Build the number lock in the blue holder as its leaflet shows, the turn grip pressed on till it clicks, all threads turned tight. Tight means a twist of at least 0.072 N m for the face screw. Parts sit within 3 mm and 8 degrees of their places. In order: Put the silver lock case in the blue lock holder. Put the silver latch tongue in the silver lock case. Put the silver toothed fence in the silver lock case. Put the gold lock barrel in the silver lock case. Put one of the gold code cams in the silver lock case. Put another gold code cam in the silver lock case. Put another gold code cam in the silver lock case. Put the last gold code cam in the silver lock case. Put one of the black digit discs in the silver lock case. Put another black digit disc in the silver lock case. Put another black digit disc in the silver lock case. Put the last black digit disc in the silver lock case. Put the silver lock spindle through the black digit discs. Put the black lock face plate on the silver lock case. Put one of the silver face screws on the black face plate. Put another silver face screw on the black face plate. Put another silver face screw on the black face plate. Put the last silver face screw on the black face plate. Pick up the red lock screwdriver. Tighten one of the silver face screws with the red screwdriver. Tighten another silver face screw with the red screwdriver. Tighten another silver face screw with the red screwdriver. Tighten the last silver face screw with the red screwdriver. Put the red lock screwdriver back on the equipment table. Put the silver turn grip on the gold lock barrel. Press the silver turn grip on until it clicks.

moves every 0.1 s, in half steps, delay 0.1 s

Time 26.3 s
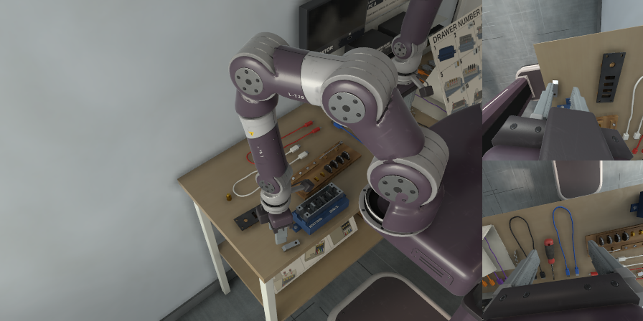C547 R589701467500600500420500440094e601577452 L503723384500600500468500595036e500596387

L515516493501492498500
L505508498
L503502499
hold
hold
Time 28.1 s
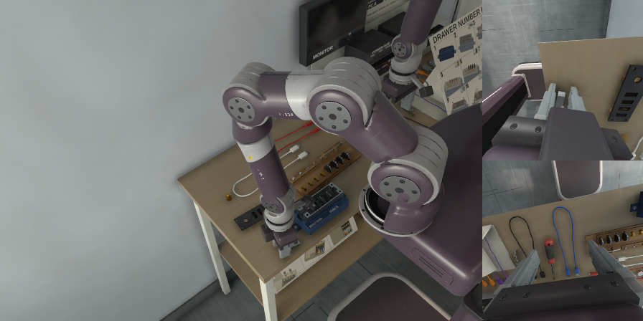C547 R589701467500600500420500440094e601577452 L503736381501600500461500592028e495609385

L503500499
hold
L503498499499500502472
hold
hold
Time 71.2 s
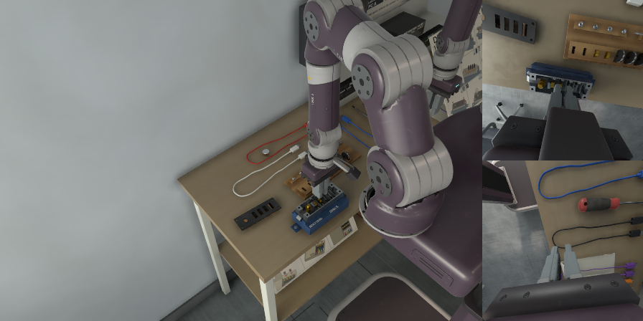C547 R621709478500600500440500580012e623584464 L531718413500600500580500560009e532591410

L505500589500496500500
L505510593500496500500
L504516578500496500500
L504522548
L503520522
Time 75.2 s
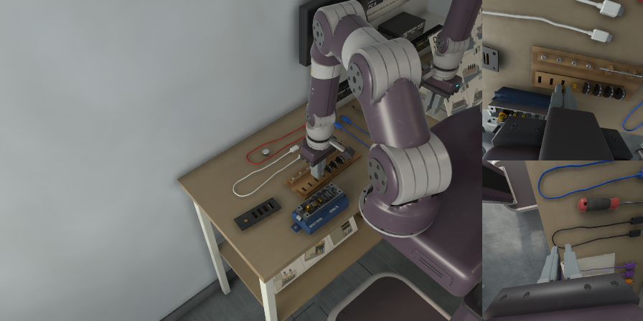C547 R621709479500600500440500580012e623584464 L532726436500600500577500564006e537602421

L502444465500502500500
L504462440500504500500
L505478419
L506496411498504499500e489488483
Re499500504 L507510420498504499500e483502500
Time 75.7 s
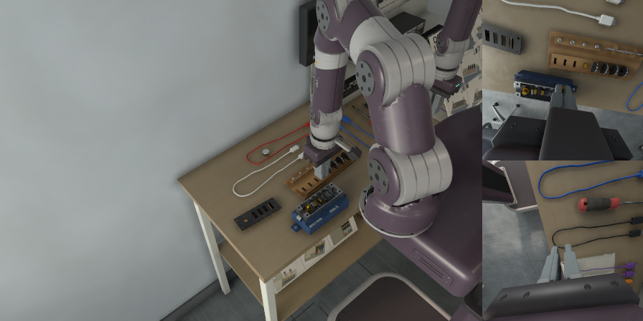C547 R621709479500600500440500580012e623584464 L533715423500600501579500562006e537589413

L504520446e487516508
L502524471e490524509
L502516488e495518507
L502506494
hold
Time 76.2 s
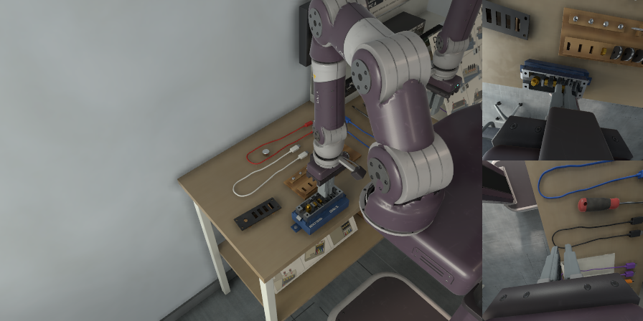C547 R620709479500600500440500580012e623584464 L534719413500600500580500560006e534592414

hold
hold
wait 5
L499500497
L501504498
L501506498
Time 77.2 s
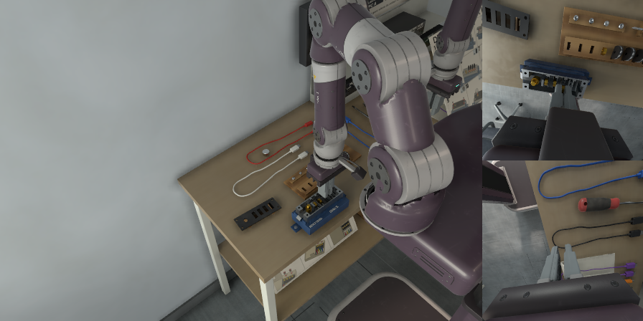C547 R621709479500600500440500580012e623584464 L534720413500600500580500560006e534592414

L501506498
L501506498
L501506496
L499506496
L499506497
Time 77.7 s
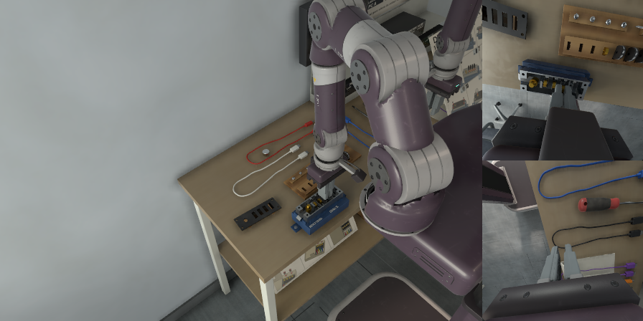C547 R621709479500600500440500580012e623584464 L534722413500600500580500560006e534594415

L501506498
L501506498
L501504498
hold
hold
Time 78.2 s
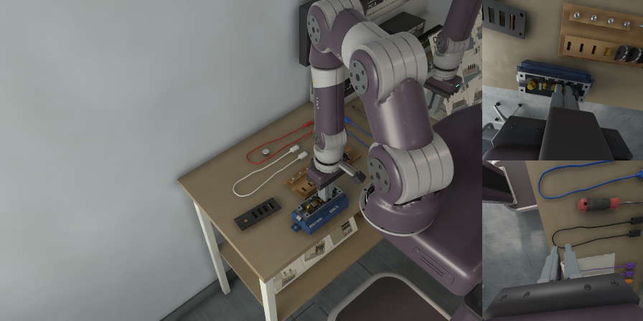C547 R621709479500600500440500580012e623584464 L534723413500600500580500560006e534596415

L499498497500502500510
L499500497500502500504
L501498498
L501486498
L500474500
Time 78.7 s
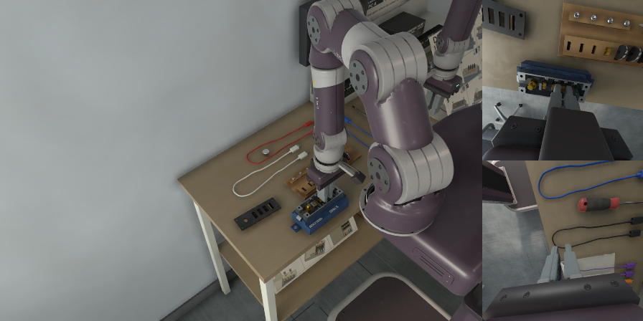C547 R621709479500600500440500580012e623584464 L534723413500600500580500560009e534596415

L502470511
L503472529500498500508
L507482560500496500500
L508494586500496500500
L510504597500496500500
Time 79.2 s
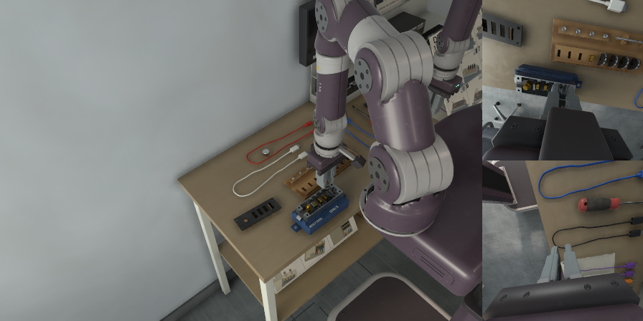C547 R621709478500600500440500580012e623584464 L535717422500600500579500561017e537590415

L509512594500496500500
L508520568502496501500
L504524535
L502516513
L499508502
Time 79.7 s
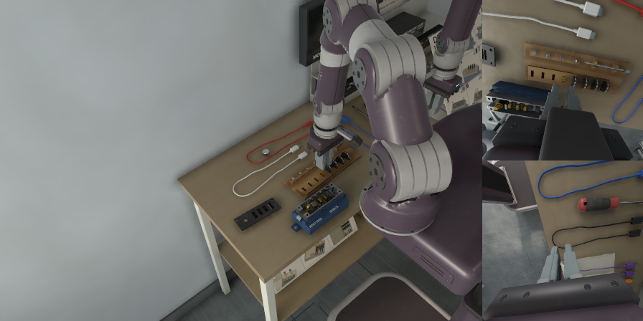C547 R621709479500600500440500580012e623584464 L537722440500600499577501563017e541597422

hold
hold
hold
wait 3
L501506498
L501516498
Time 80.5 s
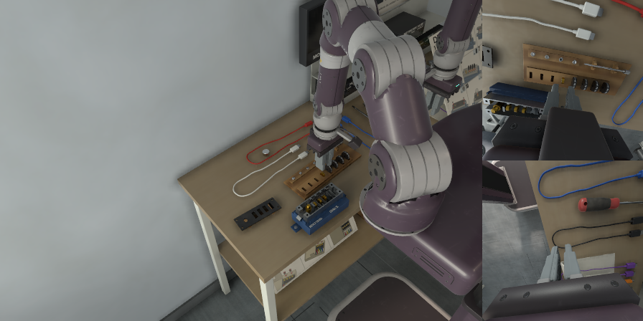C547 R621709479500600500440500580012e623584464 L537723441500600500577500563017e541598422

L501528498
L498536499
L499534497
L499526497
L501516496
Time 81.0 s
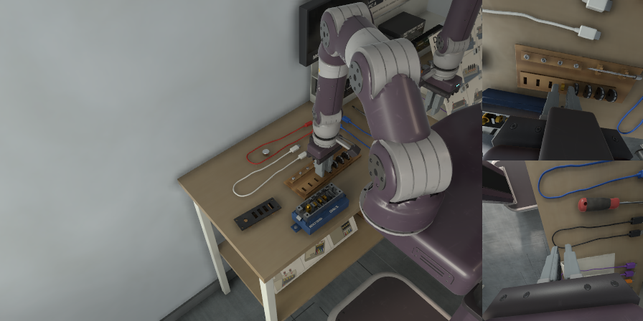C547 R621709479500600500440500580012e623584464 L537731441500600500577500563017e541605424

L501506498
hold
hold
L499498497500500500483
hold
hold
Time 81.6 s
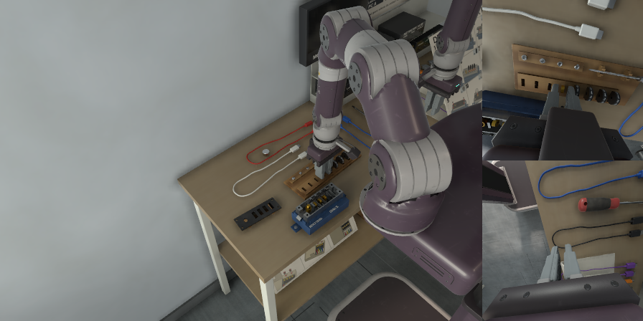C547 R621709479500600500440500580012e623584464 L537733441500600500577500563006e541607425

hold
hold
hold
L501488496
L501474496
L499452497
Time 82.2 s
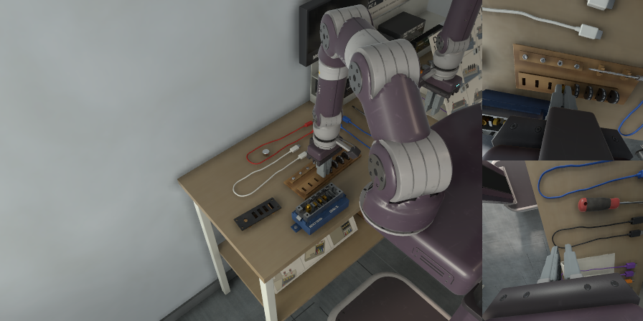C547 R621709479500600500440500580012e623584464 L537731441500600500577500563006e541606425

L500436494
L500434481
L500444464500502500500
L501462437498504499500
L503478414498504499500
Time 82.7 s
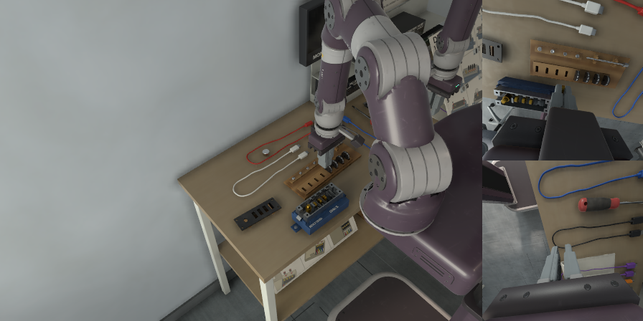C547 R621709479500600500440500580012e623584464 L537717436499600501578500563006e541592419

L502496410500504500500
L501510418500504500500
L501518443
L501522468
L501516485
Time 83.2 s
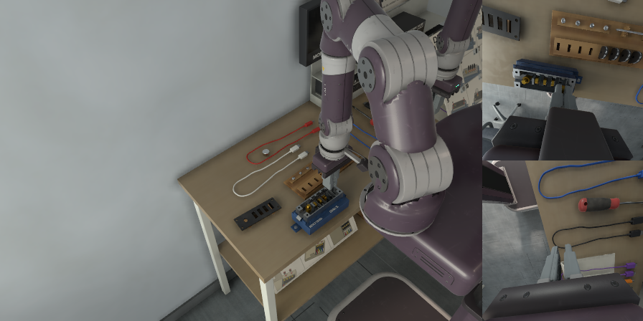C547 R621709479500600500440500580012e623584464 L538718417500600500580500560006e539590414

L500508494
hold
hold
hold
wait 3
L501500498
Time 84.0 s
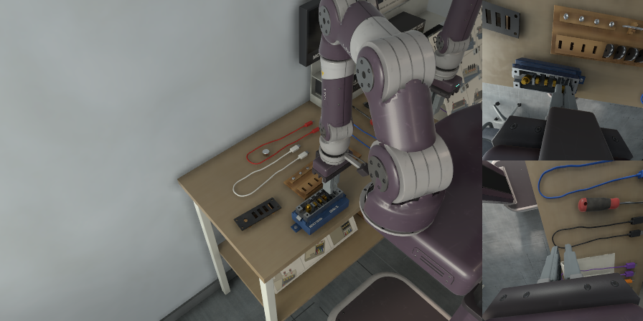C547 R621709479500600500440500580012e623584464 L538720416500600500580500560006e539592415

L499502497
L499506497
L499506497
L501506498
L501506498
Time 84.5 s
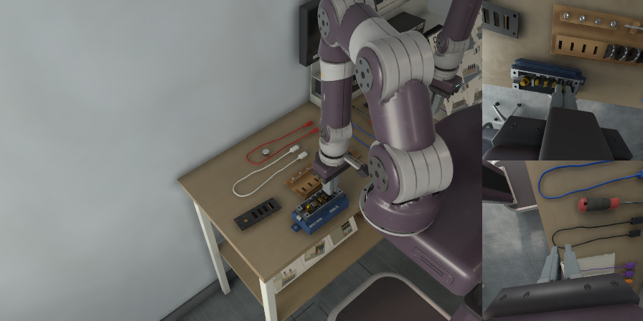C547 R621709479500600500440500580012e623584464 L538721416500600500580500560006e538593415

L501508498
L499508497
L499506497
L501504498
L501504498
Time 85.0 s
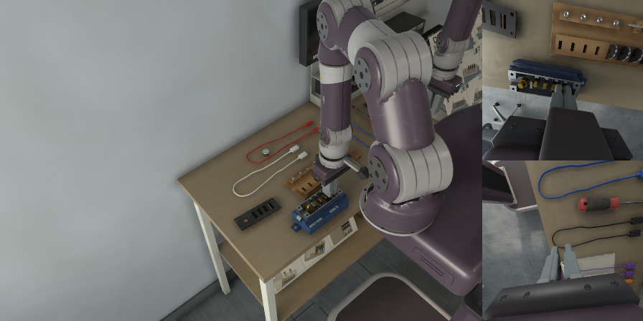C547 R621709479500600500440500580012e623584464 L538723416500600500580500560006e538595416

hold
hold
hold
L501498498500500500510
L501498498500500500504
hold
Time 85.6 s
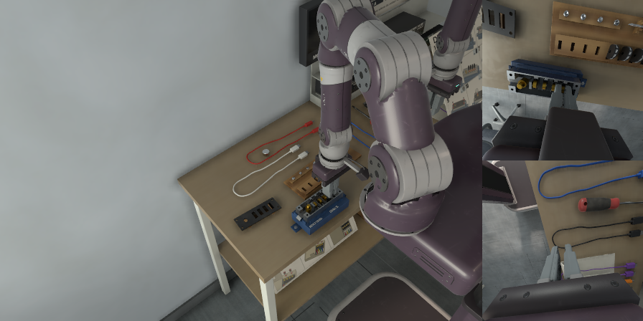C547 R621709479500600500440500580012e623584464 L538724416500600500580500560016e538596416

hold
L499492496
L499480496
L500470506
L503468520
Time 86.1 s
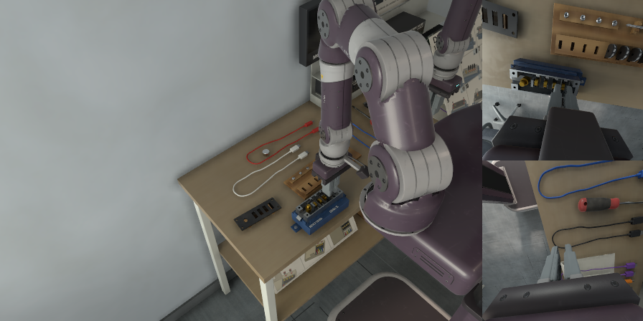C547 R621709479500600500440500580012e623584464 L538721416500600500580500560009e538594415

L508474545500498500508
L511484576
Re499500502 L512494598500496500500e524510517
L513500602500494500500
L513506585
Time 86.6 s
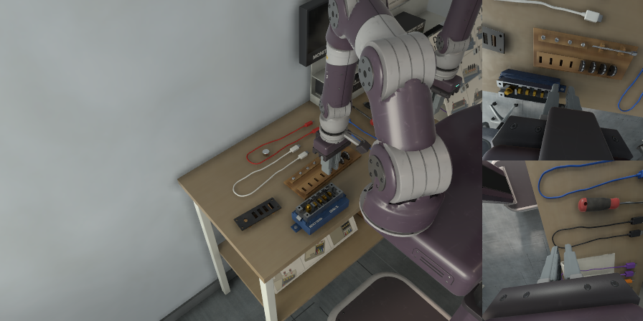C547 R621709479500600500440500580012e623584464 L540717434500600500578500562017e543591417

L510512556
L505516529
L500512511
L500504500502498501500
L499500497
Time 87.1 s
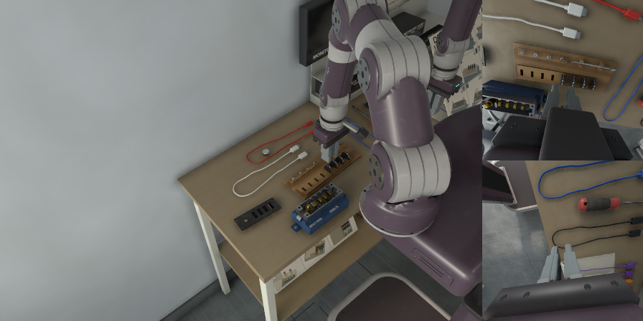C547 R621709479500600500440500580012e623584464 L541720445500600500577500563017e545597421

hold
hold
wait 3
L501506498
L501514498
L501528498
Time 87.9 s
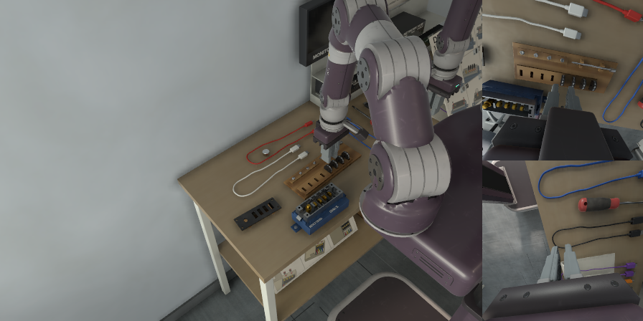C547 R621709479500600500440500580012e623584464 L542721445500600500577500564017e546597422

L499536497
L499536496
L499526497
L501514498
L501506498
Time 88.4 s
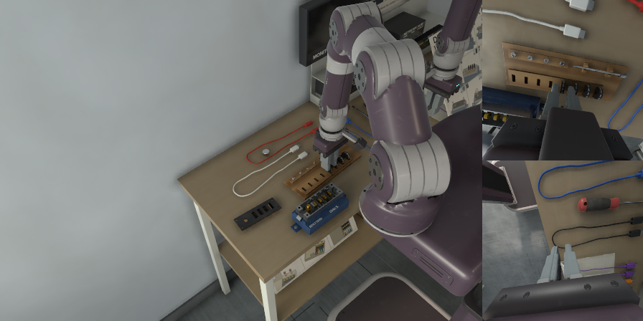C547 R621709479500600500440500580012e623584464 L541730445500600500577500564017e545605424

hold
hold
L499498497501500498483
hold
hold
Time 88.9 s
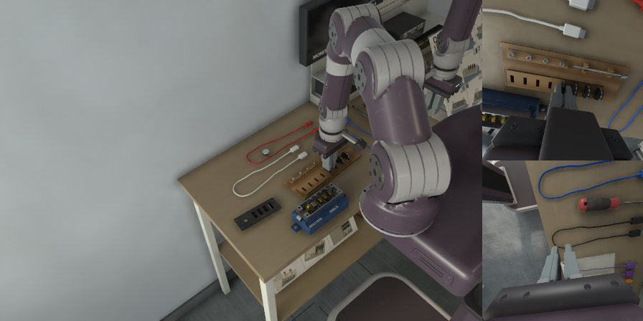C547 R621709479500600500440500580012e623584464 L541730445500600500577500564007e545606425

hold
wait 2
L501488498
L499474497
L499454496
L498440493
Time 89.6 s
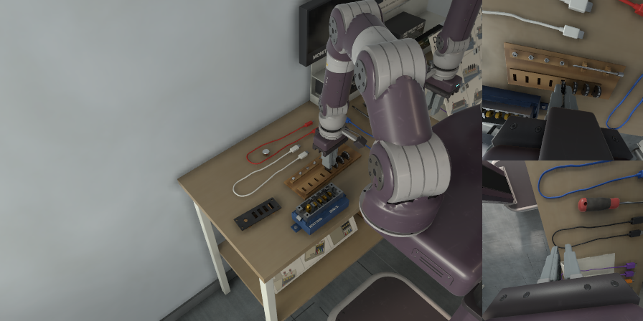C547 R621709479500600500440500580012e623584464 L541727445500600500577499564007e545603424

L494438481499502502500
L487446464
L478460437498502499500
L467474412498504499500
L461488393
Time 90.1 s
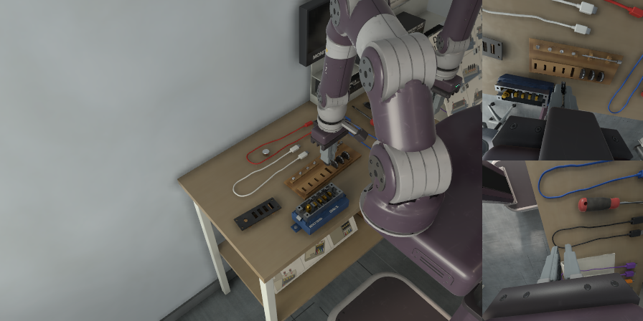C547 R621709479500600500440500580012e623584464 L538713436500600501578500562007e543590417

L459498388498504499500
L464506398
L470514415500502500500
L481518447
L489520471
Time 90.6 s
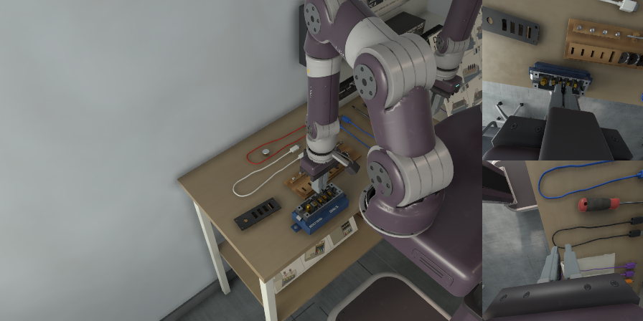C547 R621709479500600500440500580012e623584464 L530714411500600501580499560007e532586408

L496516486
R501498498
L501502498
hold
hold
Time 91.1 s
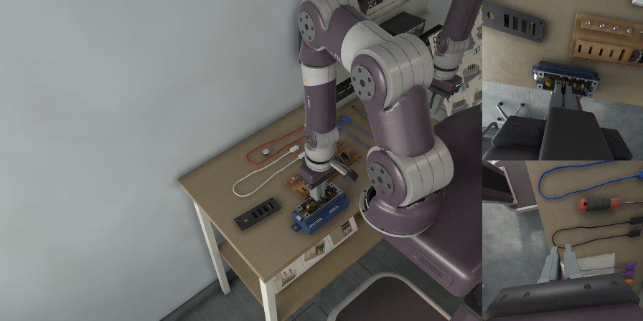C547 R621709479500600500440500580012e623584464 L529717409500600500580500560007e529589408

L499498497
hold
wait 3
L501500498
L501504498
L501508498
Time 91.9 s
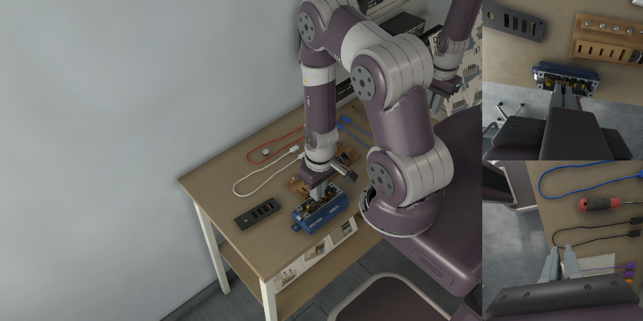C547 R621709479500600500440500580012e623584464 L529717409500600500580500560007e529590408

L501508498
L501508498
L503508499
L503508499
L501506498
